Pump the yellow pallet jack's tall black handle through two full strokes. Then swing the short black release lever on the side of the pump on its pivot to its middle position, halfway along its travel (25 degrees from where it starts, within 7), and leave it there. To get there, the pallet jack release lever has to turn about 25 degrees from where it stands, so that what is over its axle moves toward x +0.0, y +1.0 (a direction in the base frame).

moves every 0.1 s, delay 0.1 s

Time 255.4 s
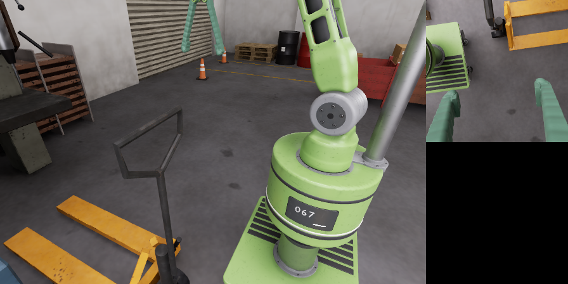C531 R486545503500600500411500545140e556473438

hold
R500503500
R500510500e500509500
R500518500e500518500
R500522500e500522500
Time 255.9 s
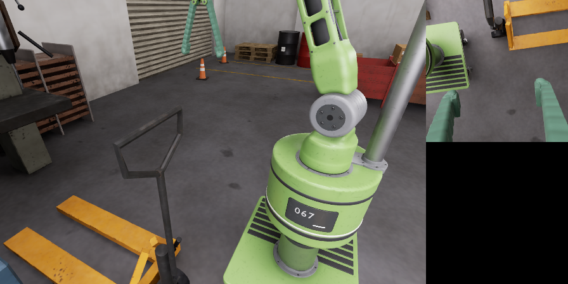C531 R486549503500600500411500545140e556474438

R500521500e500521500
R500518500e500521500
R500510500e500514500
hold
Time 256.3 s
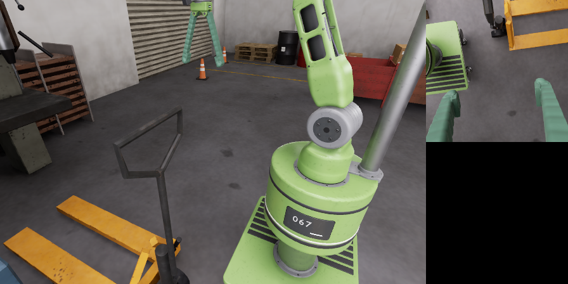C531 R486557503500600500411500545140e556484438

hold
hold
hold
R499501498500500500460
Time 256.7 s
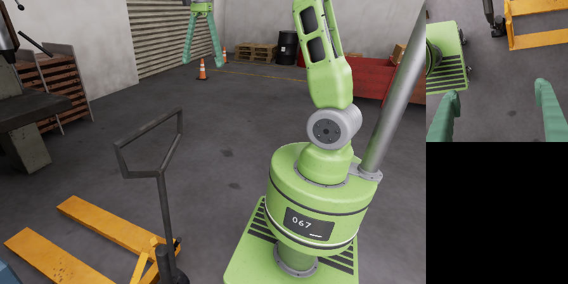C531 R486557503500600500411500545140e556485438

R494501490500500499460
R487501479500500498460
R479502468500500497500
R475502461501500497460
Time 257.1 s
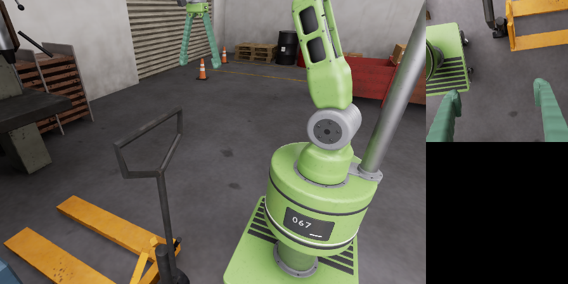C531 R482558497502600500411502545133e555485437

R474503458501500497460
R474503456500499497460
R474503457500499497460
R474504457501500498468
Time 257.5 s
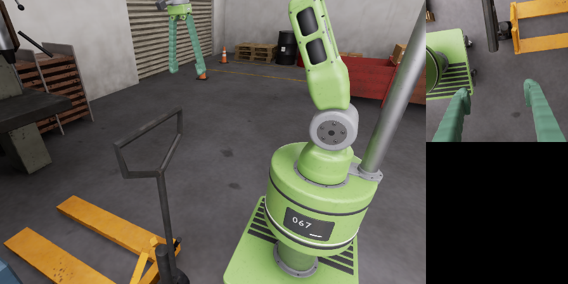C531 R470559478507600502410506544098e550486431

R476504456501500498500
R477504456500500498500
R476506456501500498500
R476506456
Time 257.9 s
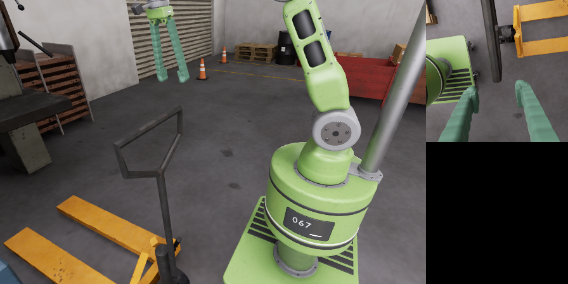C531 R460561459511599505411508544070e543487425

R477506455501500499500
R478506456501500499500
R478508456501500499500
R479510455502500500500
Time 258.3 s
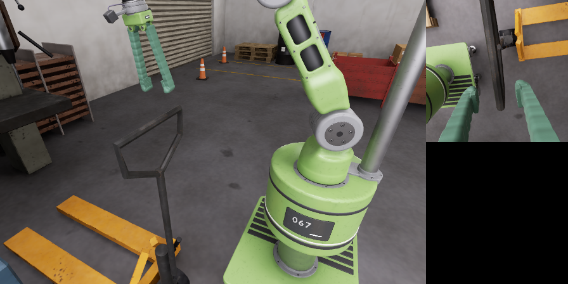C531 R450564439514599508411509544070e534491418

R479513456502500500500
R480516457502500499500
R481521459502500499500
R483525462501500499500
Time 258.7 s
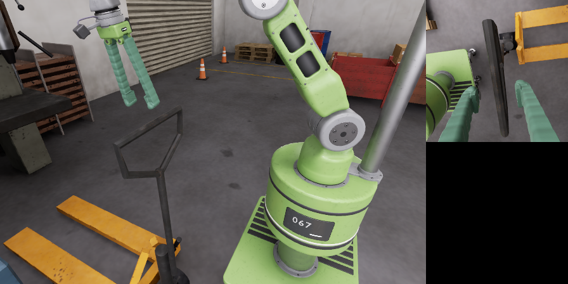C531 R441570419515598513411508545070e525497410

R487523470501500499500
R490520480
R495512490500500500500
hold
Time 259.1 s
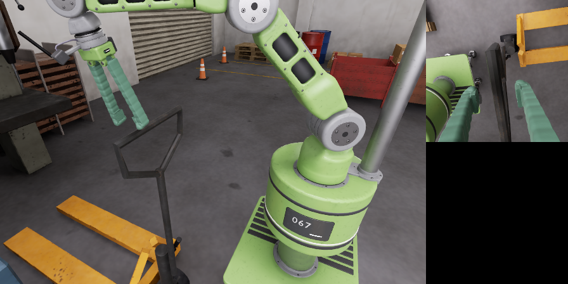C531 R436579407517597515411509545070e518503403

hold
hold
hold
hold
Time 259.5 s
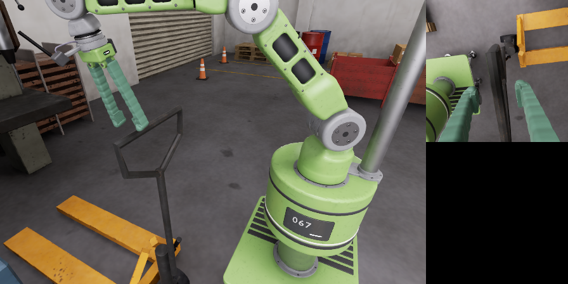C531 R436580407517597515411509545070e518503403

R503512501500500500485
R505523502
R506528503
R505527504
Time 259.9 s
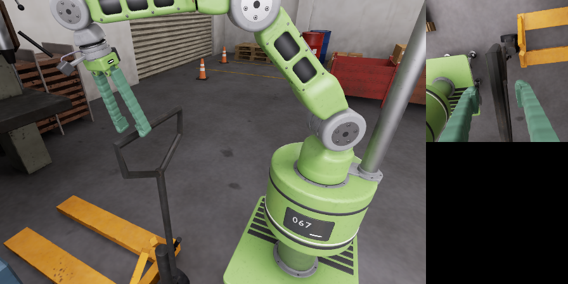C531 R437586408517597515411509545068e519502403

R504520503500500500460
R502513502500500500460
R501506501500500500460
R501502500500500500460
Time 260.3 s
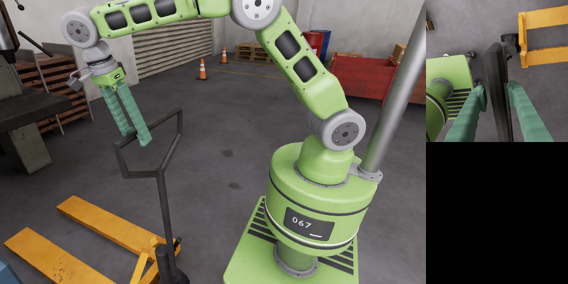C531 R439594409517597515411509545035e520501404

hold
R501499499
R503499498
R512500493500500502500
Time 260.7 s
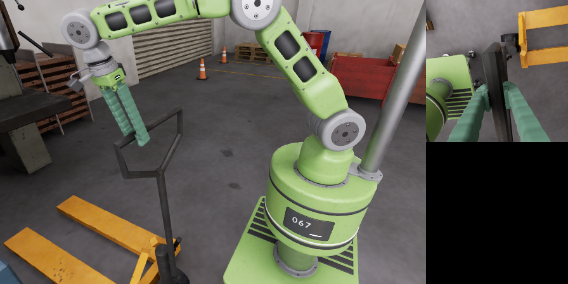C531 R438595409517597515411509545022e520501404

R525501487501500504500
R539502480503500505500
R546503476503500505500
R550505474503500505500
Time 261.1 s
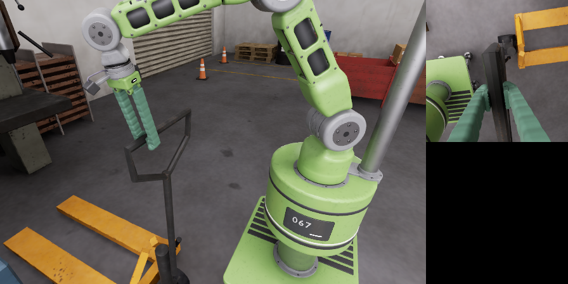C531 R450595404510598518411501545022e531493402

R551506474503500504500
R551508474503500504500
R550509474502500504500
R550511474502500504500
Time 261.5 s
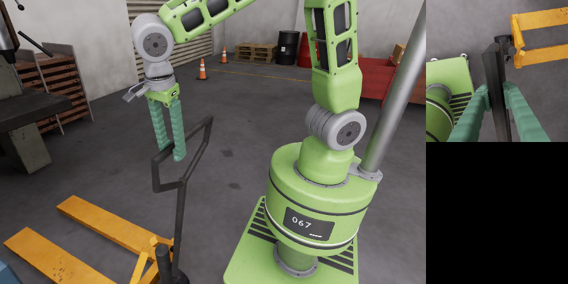C531 R470598393500597523411489545022e554482399

R549512474502500504500
R549514474502500504500
R549515474503500504500
R548517475503500504500
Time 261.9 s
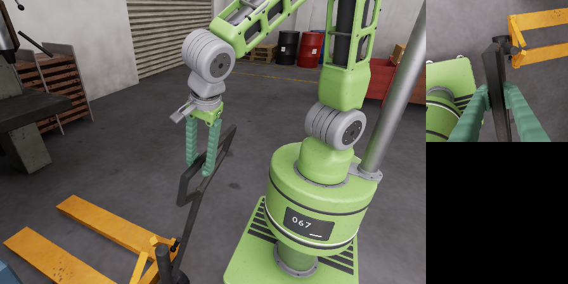C531 R491603383490596528413478544022e571477400

R547518475502500504500
R547519475502500504500
R546520476502500503500
R539518479502500502500
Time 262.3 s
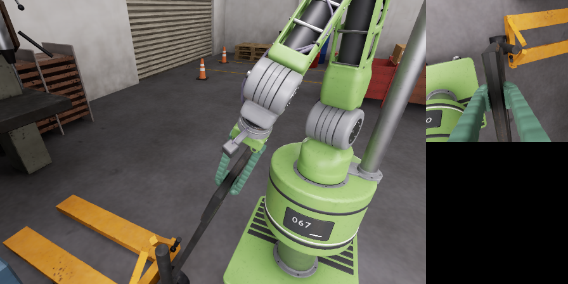C531 R510611374481593533415468542022e580476401

R531515483501500502500
R522511488
R515508491500500500500
R509504495
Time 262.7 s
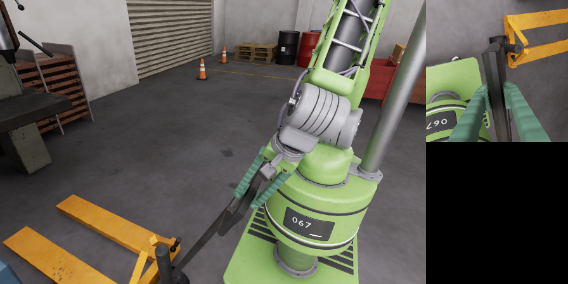C531 R521616368477591535417463542022e581476399

hold
hold
hold
R502501496
R502502494500501500500
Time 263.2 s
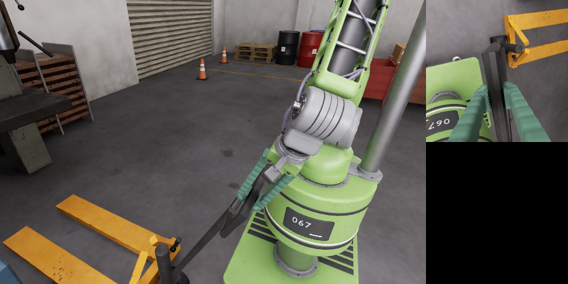C531 R522617367477591535417463541021e581476398

R501502492
R500502492500502500500
R499501492
hold
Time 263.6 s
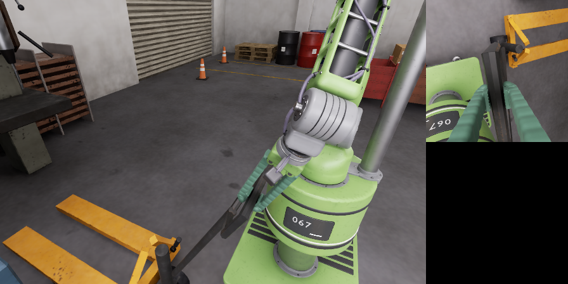C531 R523617367477591535417463542022e581476397

hold
R492496499499500499500
R484491507498499497500
R471485514498500495500
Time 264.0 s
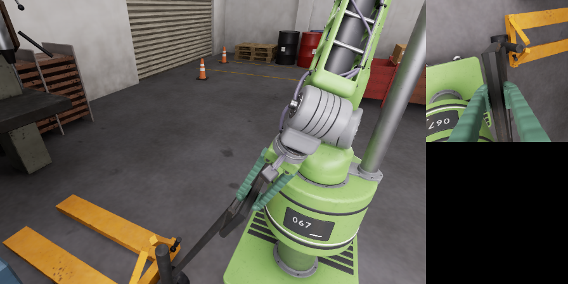C531 R521616368478591534416465542022e581476398

R462481518497500495500
R457480521497500495500
R456481522498500496500
R456483522498500496500
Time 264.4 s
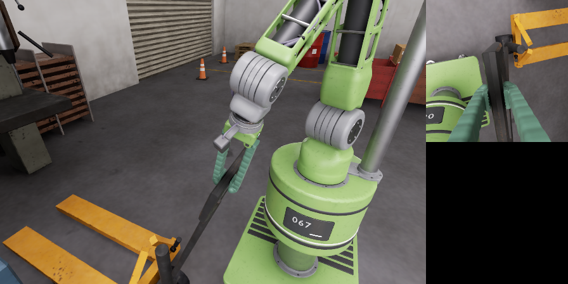C531 R504608377488595529413476543022e579476401

R455484522498500496500
R454486522498500496500
R454487522498500496500
R454489522498500496500
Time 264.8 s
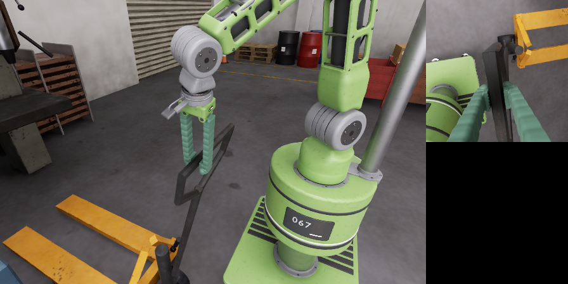C531 R484601387497597524411487544022e568478400

R453490523498500496500
R453492523498500496500
R453493523498500495500
R453495523498500495500
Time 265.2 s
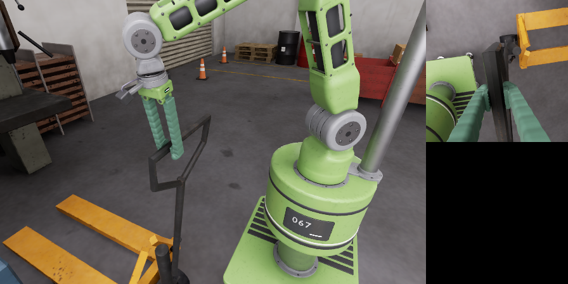C531 R463596397507598519410498544022e550483400

R454496522499500496500
R459498519499500497500
R466499516499500497500
R475500511499500498500
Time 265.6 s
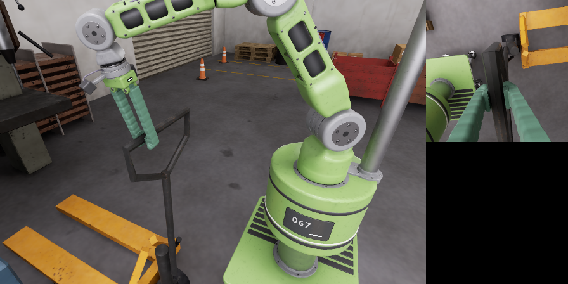C531 R444595407516598515411507544022e528495402

R485500506
R503501497501500502500
R519501489502500504500
R536502480503500506500
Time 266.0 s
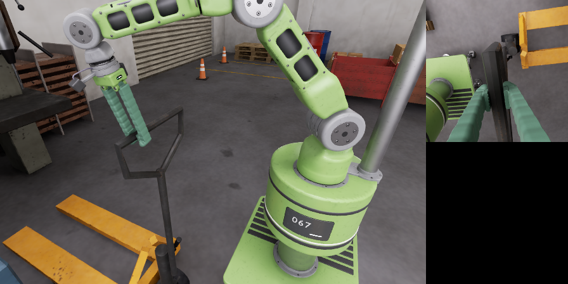C531 R441595409516598515411508545022e521500404

R546503475503500506500
R551505472503500506500
R551506473503500505500
R550508473503500504500
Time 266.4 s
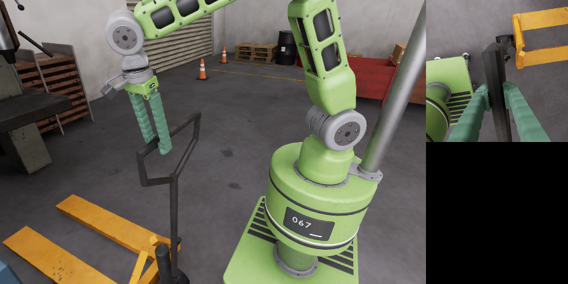C531 R459596399505598520411495545022e542487400

R550509473502500504500
R550511473502500504500
R550512473502500504500
R550514473503500504500
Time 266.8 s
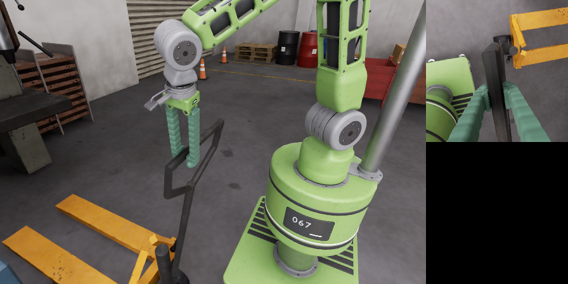C531 R480600389495597525412484544022e563479399

R549515474503500504500
R549517474502500504500
R548518474502500504500
R548520474502500504500
